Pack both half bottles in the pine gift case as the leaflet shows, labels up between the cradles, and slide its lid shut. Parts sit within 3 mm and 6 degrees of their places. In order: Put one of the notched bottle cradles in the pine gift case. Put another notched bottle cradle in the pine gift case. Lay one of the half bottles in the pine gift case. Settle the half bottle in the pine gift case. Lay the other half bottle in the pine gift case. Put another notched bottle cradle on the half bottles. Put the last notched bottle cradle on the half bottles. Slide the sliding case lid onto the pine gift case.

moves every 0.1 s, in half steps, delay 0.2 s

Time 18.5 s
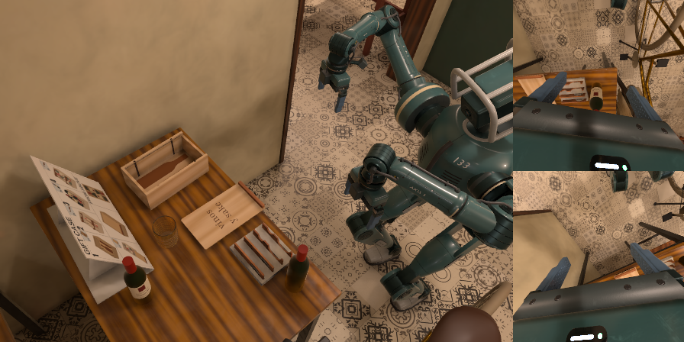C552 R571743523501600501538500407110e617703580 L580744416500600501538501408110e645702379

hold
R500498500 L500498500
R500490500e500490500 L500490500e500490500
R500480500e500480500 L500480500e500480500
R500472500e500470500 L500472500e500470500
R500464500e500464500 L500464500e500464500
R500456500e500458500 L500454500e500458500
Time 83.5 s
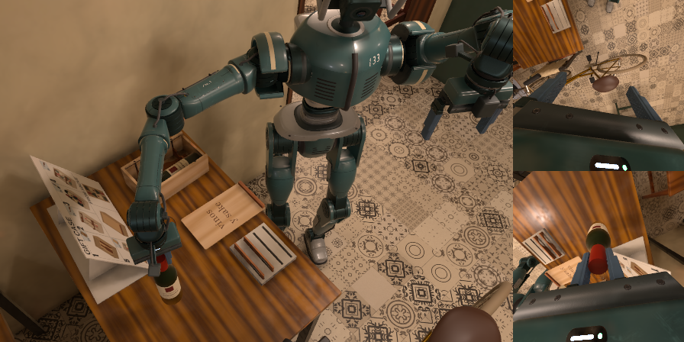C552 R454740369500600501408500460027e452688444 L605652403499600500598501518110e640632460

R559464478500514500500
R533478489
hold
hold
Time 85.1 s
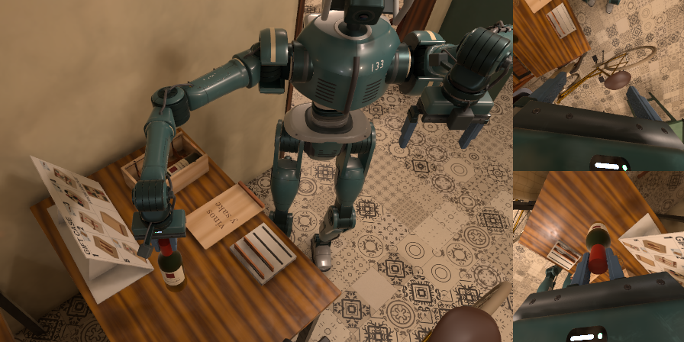C552 R453730378500600500400500494027e454685452 L591652394499600501600501500110e635632444

B514516424
B515517421
B515517419
B515517419
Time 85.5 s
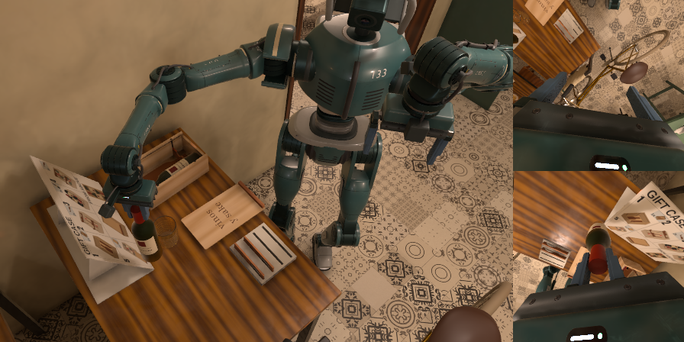C552 R433730400500600500401500516027e450685473 L571652387499600501598501479110e625632426

B514517419
B514517421
B514516424
B513515428
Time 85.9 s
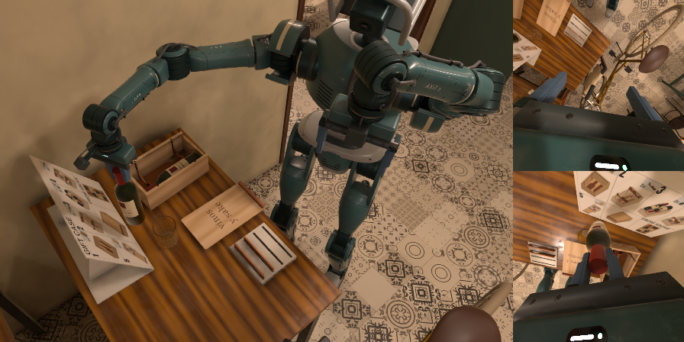C552 R417730431500600500408500539027e451685497 L547652384500600501589501455110e610632409

B512514433
B511513439
B510512446
B508510453
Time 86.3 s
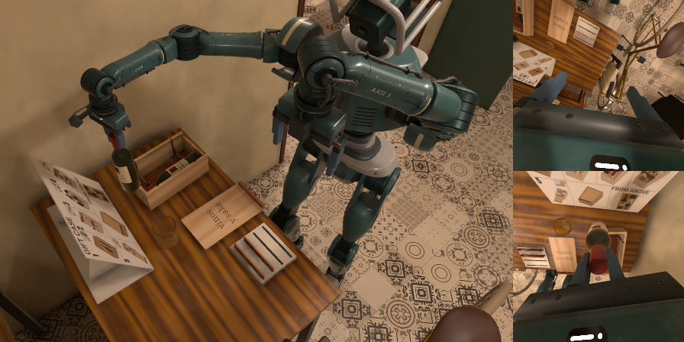C552 R410730461500600500419500558027e457685518 L526652386500600501578501437110e593632397

B506509461
B505507470
B504505479
B502502489
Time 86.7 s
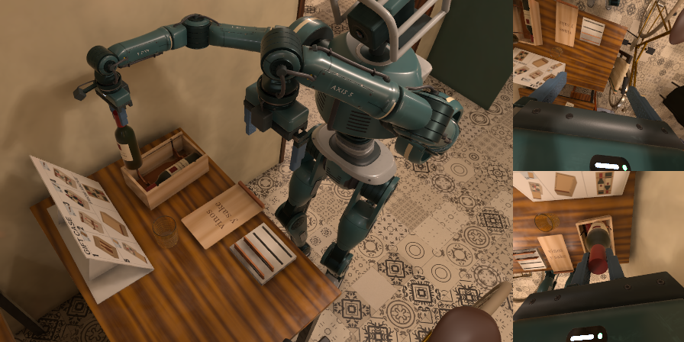C552 R408730481501600500428500570027e464685531 L513652391500600501567501426110e580632392

hold
hold
hold
hold
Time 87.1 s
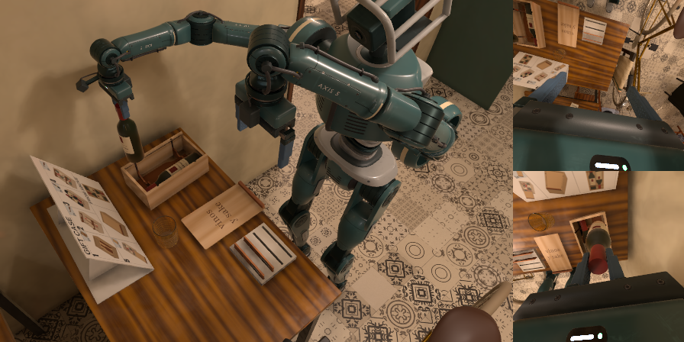C552 R408730487501600500431500572027e466685534 L509652392500600501564501424110e577632390

hold
hold
hold
R503516496
R503538494
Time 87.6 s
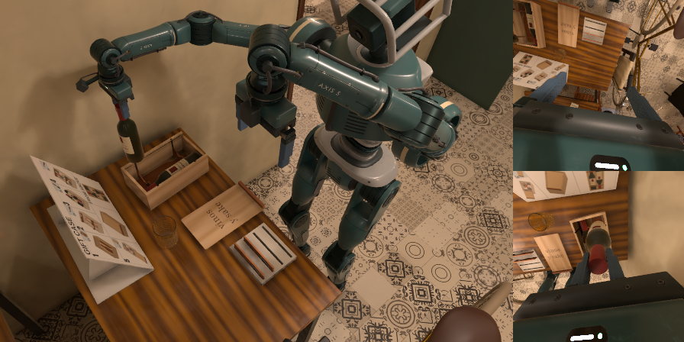C552 R408730487501600500431500572027e466685534 L509652392500600501564501424110e577632391

R504544495500502500500
R504534495
R505516497
hold
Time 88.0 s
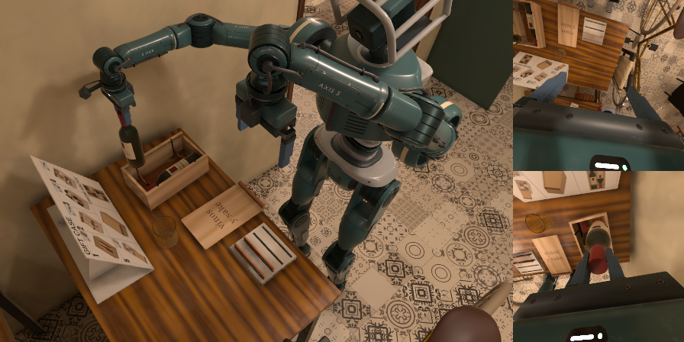C552 R409737486500600500431500573027e466687535 L509652392500600501564501424110e577632390

hold
R500494500
R500498500
R500516500
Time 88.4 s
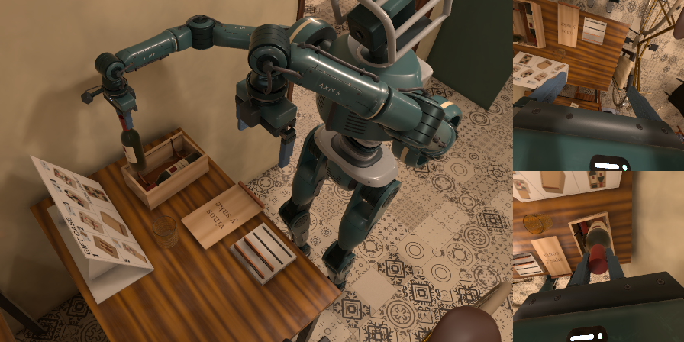C552 R409740486500600500432500573027e466688535 L509652392500600501564501424110e577632390

R499536498500498500500
R498548497
R496550493
R494550494
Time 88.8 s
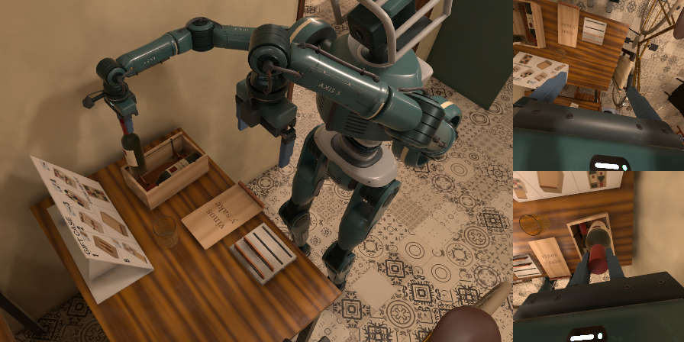C552 R409746485500600500431500572027e466690534 L509652392500600501564501424110e577632390

R495548496
R498542497
R503532501
R515516514
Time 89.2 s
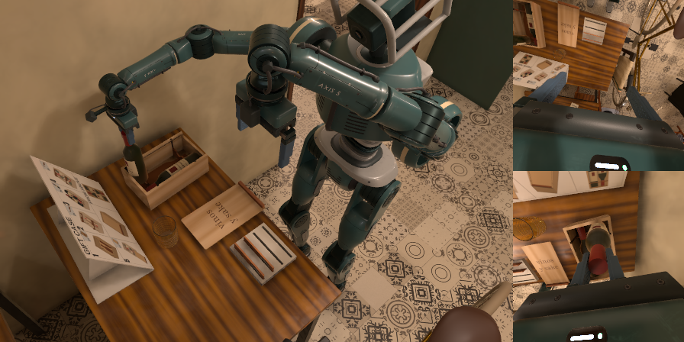C552 R408758484501600500431500572027e466695532 L509652392500600501564501424110e577632390

R533504530
R546506545
R552510551
R555516552
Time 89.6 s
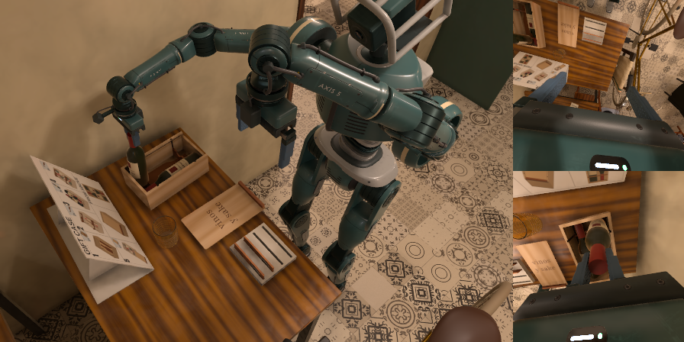C552 R412761488498600499431500572027e467696537 L510652392500600501564501424110e577632390

R554526550
R551528549
R550532548
R546536545
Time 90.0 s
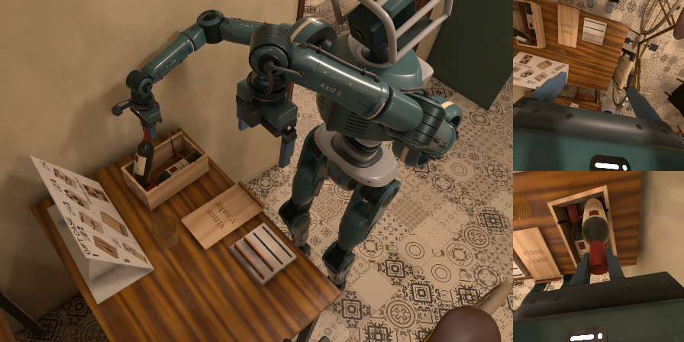C552 R423764498498600499431500572027e472695552 L510652392500600501564501424110e577632390

R545542543503500496500
R541548541500500500500
R537552537497500504500
R528556530492500509500
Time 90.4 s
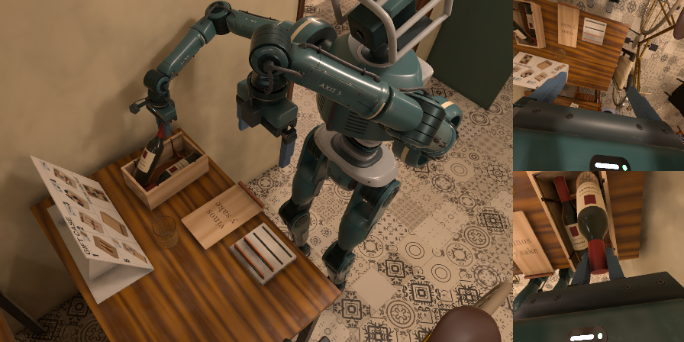C552 R433771508498600498431500572027e479694563 L510652392500600501564501424110e577632390

R523558524487500514500
R516558516481500520500
R512556514481500522500
R509544511483500519500
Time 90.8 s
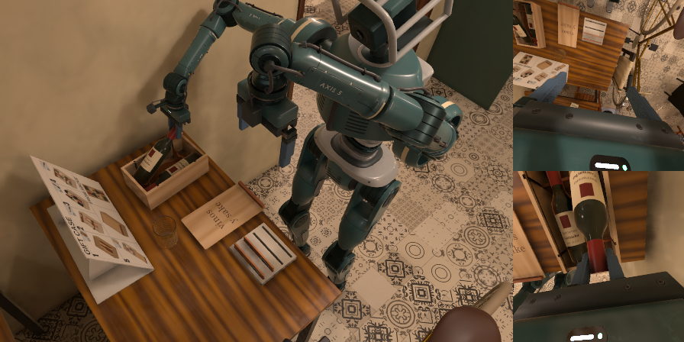C552 R440783514489599489431500572027e485691571 L510652392500600501564501424110e577632390

R507532508486500515500
R504516503
R500506500
R499502498500500500500
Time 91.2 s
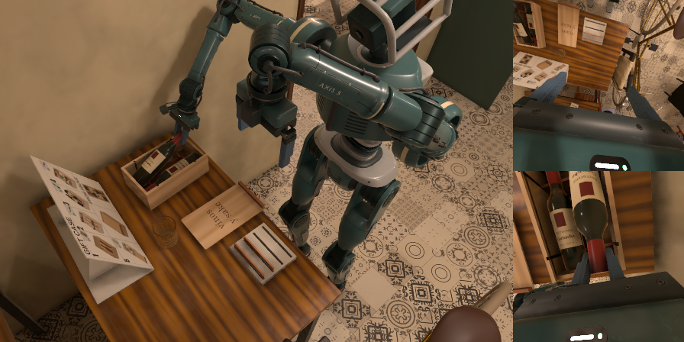C552 R441792516475594476431500572027e488690574 L510652392500600501564501424110e577632390

R500502500
hold
R500498500502502499500
hold
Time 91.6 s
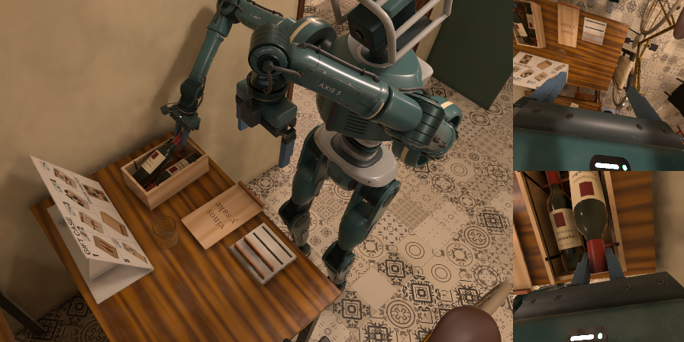C552 R441793516475594476431500572027e488691574 L510652392500600501564501424110e577632391

R501502502508500493500
R501510502520500479500
R502518503531502469500
R505524504535502464500
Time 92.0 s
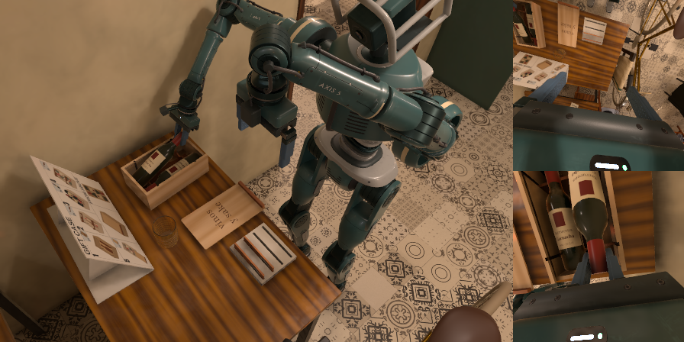C552 R441793516478595479431500572027e488691574 L510652392500600501564501424110e577632391

R508528507536500466500e457532439
R507532508534500474500e461530439
R503538505527500494500e478532457
R501548506516498521500e495524482
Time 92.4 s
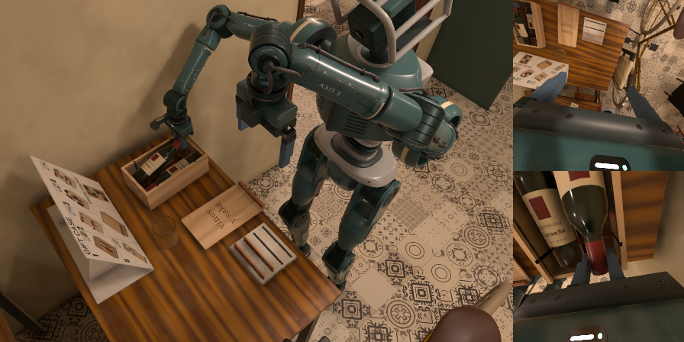C552 R443798517502600503431499572027e480698564 L510652392500600501564501424110e577632391

R497550504505498534500e504516500
R497546499492498527500e504508503
R499534498488500516500e505506504
hold
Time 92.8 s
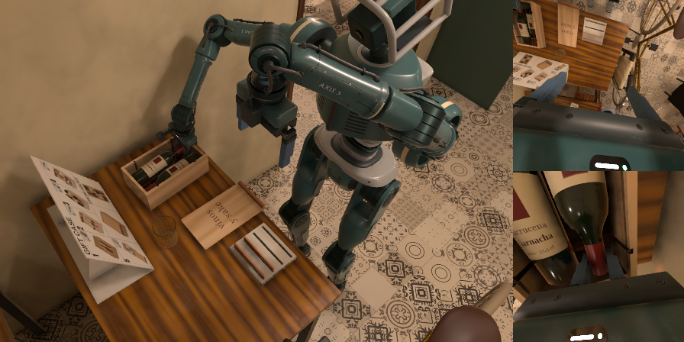C552 R443808518487598512431483571027e478703559 L510652392500600501564501424110e577632390

hold
hold
hold
R499500498498500501510
R499500498498500501508
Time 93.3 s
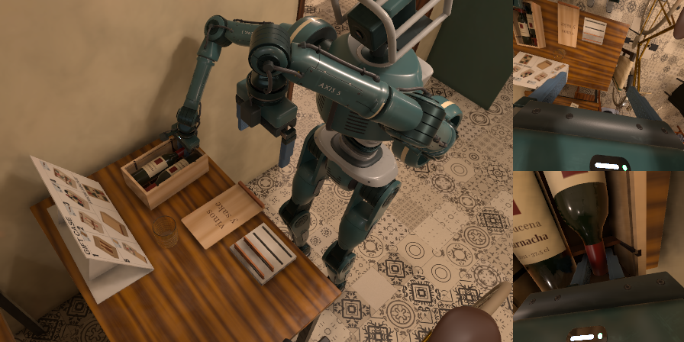C552 R443811518483598508432483571027e478704559 L510652392500600501564501424110e577632390

R502500499500500500500
hold
R500498500
R503478498
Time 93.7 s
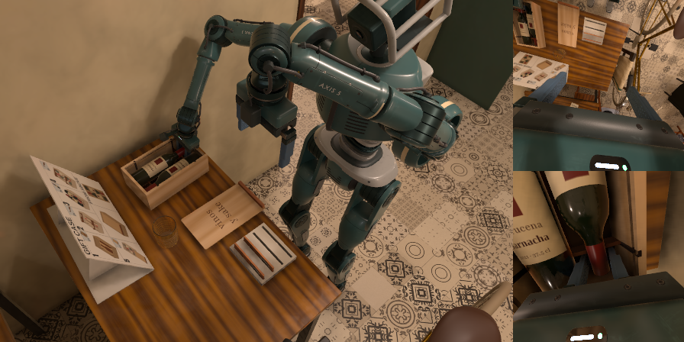C552 R442811518483598507432483571035e478704559 L510652392500600501564501424110e577632390

R510452497
R514428497499500498500
R516416496497500495500
R511412496495500487500
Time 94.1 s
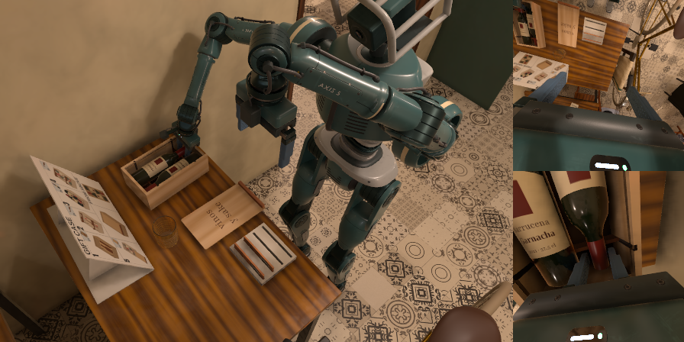C552 R443806517483598507432483571035e479701562 L509652392500600501564501424110e577632390

R504414500492500477500
R493424504492500477500
R483442507493500483500
R485468506497500490500
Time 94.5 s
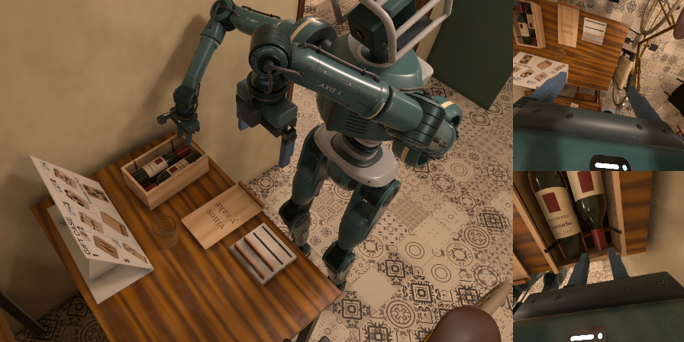C552 R446788517492600503431492572035e483693569 L510652392500600501564501424110e577632390

R493488504
hold
hold
R514504476500494500493
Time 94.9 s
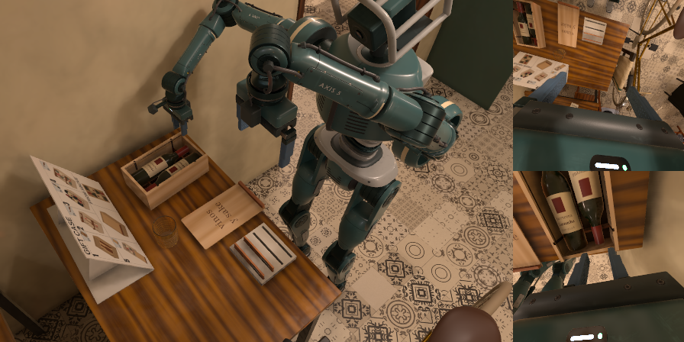C552 R443780518500600500431500572035e485691571 L510652392500600501564501424110e577632390

R528508448500486500500
R543510421500478500500
R554510405500470500500
R560512395500464500500e463528443
